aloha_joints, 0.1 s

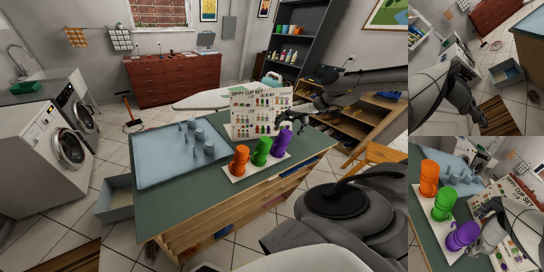R joints 45 122 -69 103 148 -41 -57, 410 -642 176, -1 1 -100, 89 46 0, 79, tips 11 4 134, 25 99 136, 7 99 135, -11 43 71. L joints -14 72 42 134 77 -89 28, 425 523 251, 0 0 -100, -100 0 0, 104, tips 9 10 133, 25 -112 135, 6 -113 135, -11 -113 131. Torso joints 730. Base. Head -27 40. Camera 129 -40 578, 68 -35 -65, -45 -89 0
[-0.245, 1.264, 0.725, 2.337, 1.350, -1.555, 0.491, 1.00, 0.009, 0.010, 0.133, 0.025, -0.112, 0.135, 0.006, -0.113, 0.135, -0.011, -0.113, 0.131, 0.787, 2.138, -1.208, 1.803, 2.585, -0.713, -0.995, 0.76, 0.011, 0.004, 0.134, 0.025, 0.099, 0.136, 0.007, 0.099, 0.135, -0.011, 0.043, 0.071, 0.730, 0.000, 0.000, 0.000, -0.472, 0.699]

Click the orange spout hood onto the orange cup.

[-0.246, 1.264, 0.724, 2.338, 1.349, -1.554, 0.491, 1.00, 0.009, 0.010, 0.133, 0.025, -0.112, 0.135, 0.006, -0.113, 0.135, -0.011, -0.113, 0.131, 0.782, 2.133, -1.214, 1.812, 2.579, -0.694, -0.999, 0.76, 0.011, 0.003, 0.134, 0.025, 0.099, 0.135, 0.007, 0.099, 0.135, -0.011, 0.043, 0.071, 0.730, 0.000, 0.000, 0.000, -0.471, 0.699]
